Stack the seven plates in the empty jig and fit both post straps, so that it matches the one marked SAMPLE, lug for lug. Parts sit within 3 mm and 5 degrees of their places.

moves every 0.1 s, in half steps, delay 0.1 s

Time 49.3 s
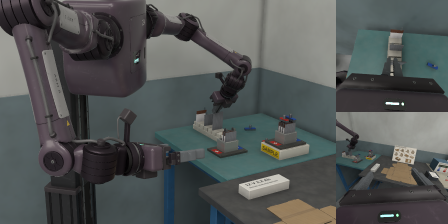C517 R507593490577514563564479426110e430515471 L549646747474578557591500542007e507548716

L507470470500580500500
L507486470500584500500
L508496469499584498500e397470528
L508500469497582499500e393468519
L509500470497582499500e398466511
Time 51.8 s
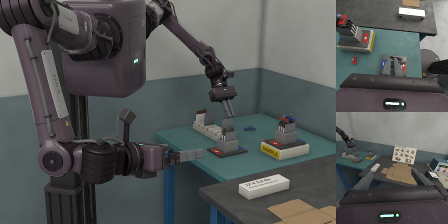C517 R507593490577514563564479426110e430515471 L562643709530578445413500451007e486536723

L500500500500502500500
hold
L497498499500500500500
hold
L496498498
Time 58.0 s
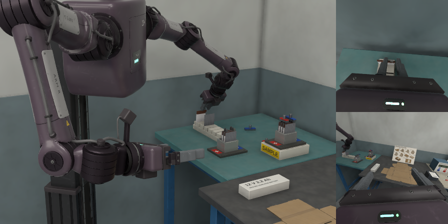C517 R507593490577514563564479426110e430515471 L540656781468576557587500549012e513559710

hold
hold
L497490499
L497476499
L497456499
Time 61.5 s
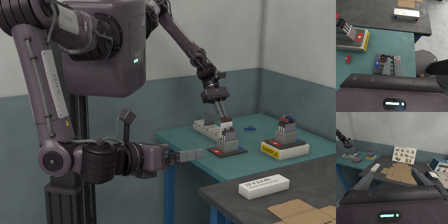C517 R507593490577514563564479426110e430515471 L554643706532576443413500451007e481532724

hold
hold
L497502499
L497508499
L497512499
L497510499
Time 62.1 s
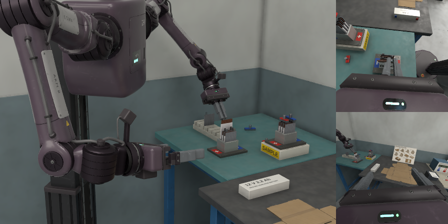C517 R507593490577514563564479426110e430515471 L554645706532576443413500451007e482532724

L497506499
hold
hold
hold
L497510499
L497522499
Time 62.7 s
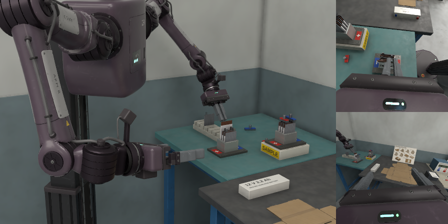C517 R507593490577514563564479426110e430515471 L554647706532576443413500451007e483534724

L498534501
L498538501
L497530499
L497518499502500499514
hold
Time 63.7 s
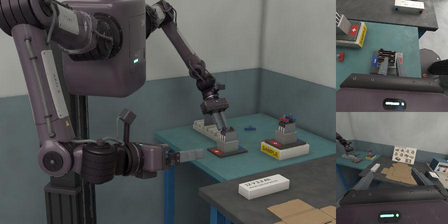C517 R507593490577514563564479426110e430515471 L554656706532576444413500451021e488539723

hold
hold
L497486499
L497472502500496500500
L495466518500472500500
L490468533500446500500
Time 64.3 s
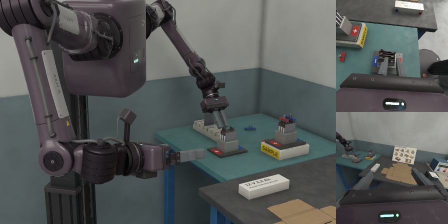C517 R507593490577514563564479426110e430515471 L554652707534576445415500448021e484535724

L486480545500428500500e447468503
L486492552499416498500e453478501
L485498555499412498500e464482499
L483500556500410500500e473486498
L487500554500410500500e476494499
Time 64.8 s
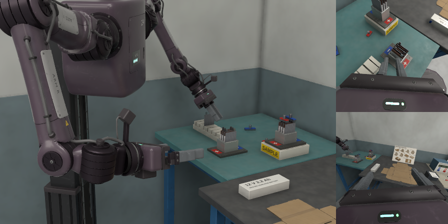C517 R507593490577514563564479426110e430515471 L551649720562576482472500404021e473528724

L487500554501412502500
L483498556501412502500
L484498556503412501500
L484500556501410502500
L485502555500410500500e519534504
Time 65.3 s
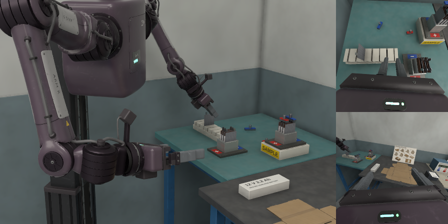C517 R507593490577514563564479426110e430515471 L547649735554577534554500416021e471530724

L486500556501412502500e531544504
L486500556501412502500
L485498557501410502500
L485496557501410502503
L485496557501410502500
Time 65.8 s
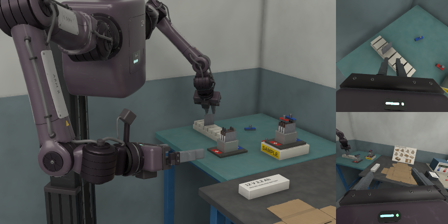C517 R507593490577514563564479426110e430515471 L544649751511577563599499483021e487541723

L482500554499412503500
L487516542499426503500
L488532529499446503503
L491532513500470500500
L494522502500490500500
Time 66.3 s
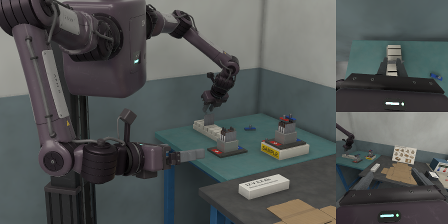C517 R507593490577514563564479426110e430515471 L541654762470577556588500547024e508551714

L494510499
hold
hold
hold
hold
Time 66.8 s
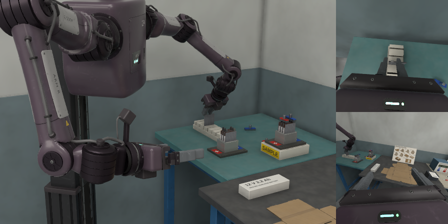C517 R507593490577514563564479426110e430515471 L540656762469577556588500548024e509552714

hold
L499498498500500500476
hold
hold
hold
hold
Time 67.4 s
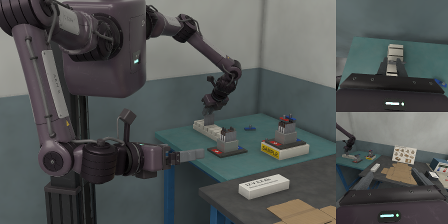C517 R507593490577514563564479426110e430515471 L541656762469577556588500548017e510552713

hold
hold
L498488501
L497472499
L497452499500502500500
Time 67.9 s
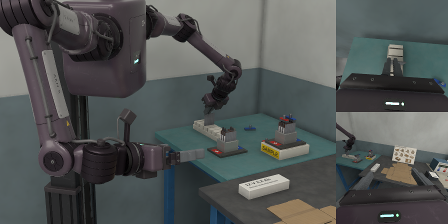C517 R507593490577514563564479426110e430515471 L541654762469577556588500548007e508551714

L500436496500510500500
L504440481500538500500
L510452467500566500500
L512472459500580500500
L512488456499584498500e391470523
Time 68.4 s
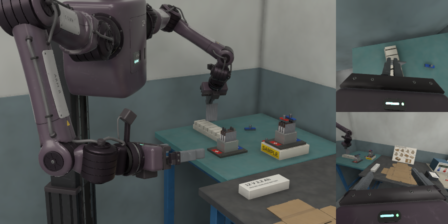C517 R507593490577514563564479426110e430515471 L543641756495577564600501507007e488541723

L514498455499586498500e391468511
L517500456499586498500e402462503
L517500456499586498500e421454496
L517498456499588498500e438456492
L518496458499588498500e461460492
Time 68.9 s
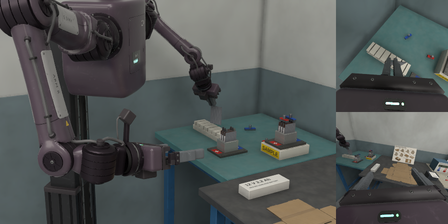C517 R507593490577514563564479426110e430515471 L547640745538578550579500439007e468533724

L516496459501588497500e478468492
L516498459501588497500e492478495
L516500459500588500500e506486498
L515500460500588500500e517494501
L513500458499588498500
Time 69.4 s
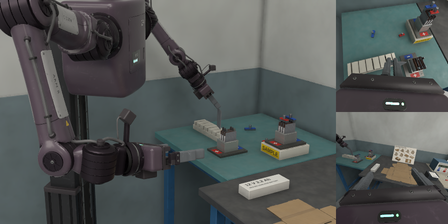C517 R507593490577514563564479426110e430515471 L552640733563577506509501400007e463526723

L513500458499588498500
L515498457500586500500
L515498457498586501500
L515500457498584501500
L519506455500570500500
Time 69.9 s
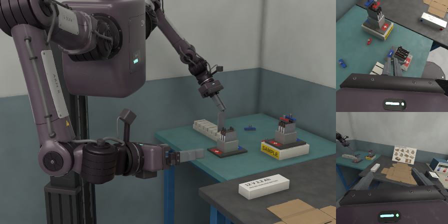C517 R507593490577514563564479426110e430515471 L557640722547577457433500426007e474528724

L519512452500552500500
L514512463500530500500
L508512476
L502506489
hold
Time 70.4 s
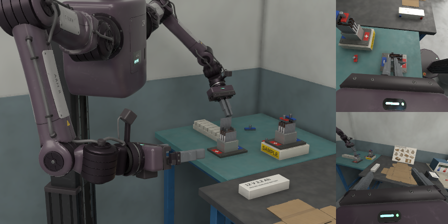C517 R507593490577514563564479426110e430515471 L561643712531577444412500452007e486535723

hold
hold
hold
hold
L497504499
L497508499
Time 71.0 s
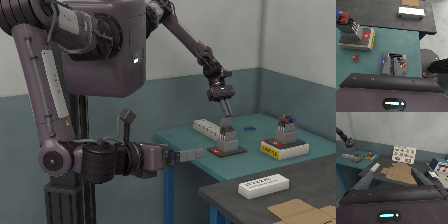C517 R507593490577514563564479426110e430515471 L561644712531577444412500452007e486536723

L497512499
L497510499
L497506499
hold
hold
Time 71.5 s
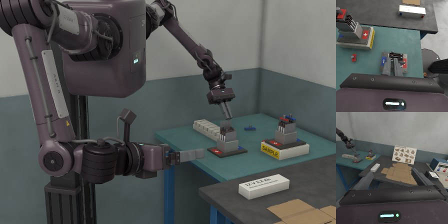C517 R507593490577514563564479426110e430515471 L561646712531577444413500452007e487537723

hold
L497510499
L497522499
L499534498
L499538498
L497530499
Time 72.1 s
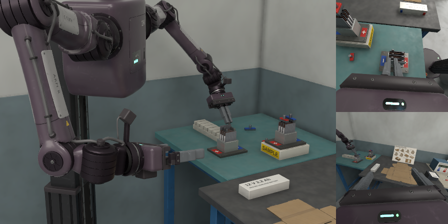C517 R507593490577514563564479426110e430515471 L561653712531577444412500452007e490541723

L497518499500500500514
hold
L497500499
hold
hold
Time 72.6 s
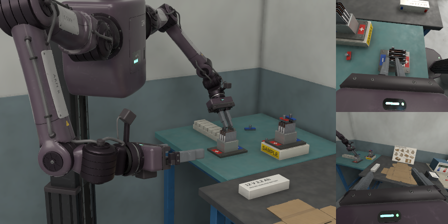C517 R507593490577514563564479426110e430515471 L561656712531577444412500452021e491543722

hold
hold
hold
L498486501
L503472501500498500500
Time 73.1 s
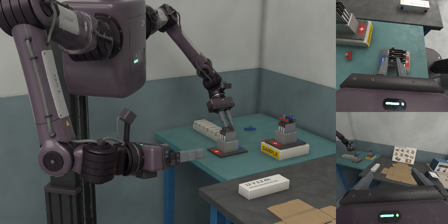C517 R507593490577514563564479426110e430515471 L561655712531577444412500452021e491543722

L523462509500480500500
L547462517499458498504
L575474528499436498500
L594490535499420498507
L600498538499412498500
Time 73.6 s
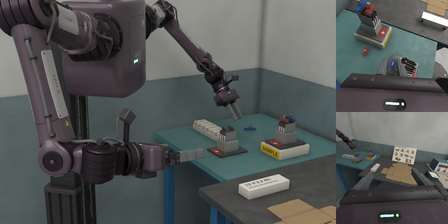C517 R507593490577514563564479426110e430515471 L577648718553577463443500418028e489539723

L601500539500412496503
L599510536500414496500
L591524534501420497500
L573544529503434498500e564562471
L552564521502452499500e568560461
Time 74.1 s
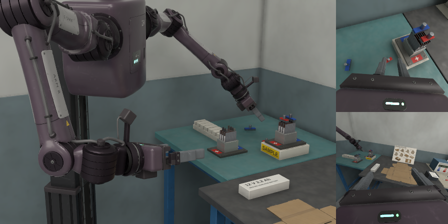C517 R507593490577514563564479426110e430515471 L601652727566575505509499400031e496548720

L531570511502472499500e558558460
L509568503503488501500e538554466
L498550501
L496528500
L494512499
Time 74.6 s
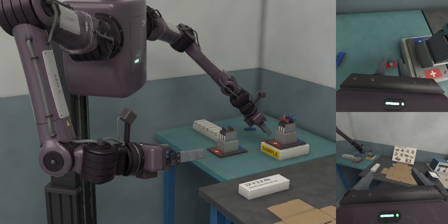C517 R507593490577514563564479426110e430515471 L607669729564575518527500404031e509562711

L497504499
L499500498
hold
hold
hold
L498504501
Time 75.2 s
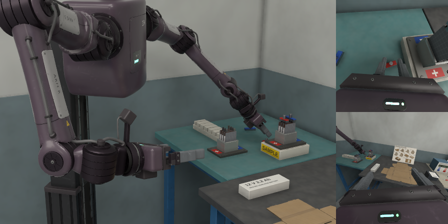C517 R507593490577514563564479426110e430515471 L607669729564575518527500404031e509563711

L498512501
L497520499
L497522499
L497518499499498498500
L498512501
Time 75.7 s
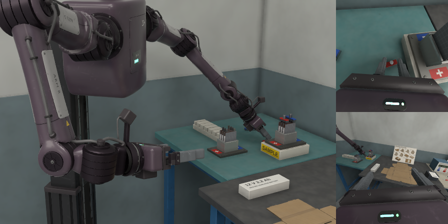C517 R507593490577514563564479426110e430515471 L607674729564575518527500404031e510567708

hold
hold
hold
L497498499500500500469
hold
hold
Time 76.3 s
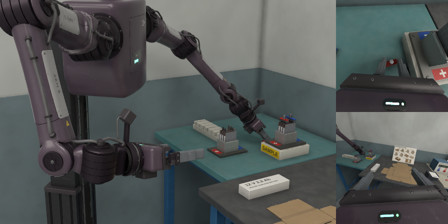C517 R507593490577514563564479426110e430515471 L606675729564575518527500404031e511568708

hold
hold
hold
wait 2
L498486501
L498470501
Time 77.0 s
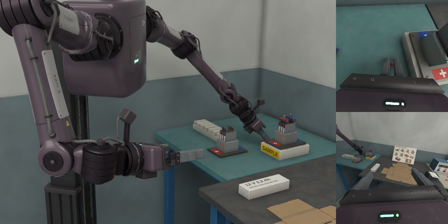C517 R507593490577514563564479426110e430515471 L606674729564575518527500404010e510567708

L498444501
L496422498
L491408497500502500500
L482404490
L461412480500504500500
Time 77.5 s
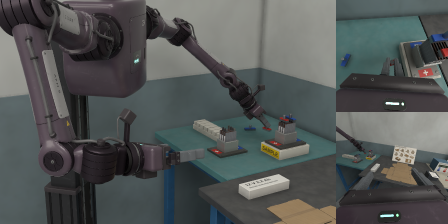C517 R507593490577514563564479426110e430515471 L605654728564575518527500404010e502552717

L439430468500506500500
L419456459500508500500
L408478452500510500500
L405494452500510500500
L407500451497510499500
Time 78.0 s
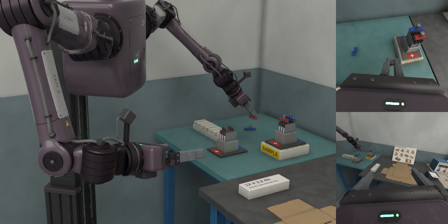C517 R507593490577514563564479426110e430515471 L583643718565575514520501402010e486537723

L407502451497510499500
L405500452500510500500e465466501
L413502456500508500500e471478500
L426506462500508500500
L451516475
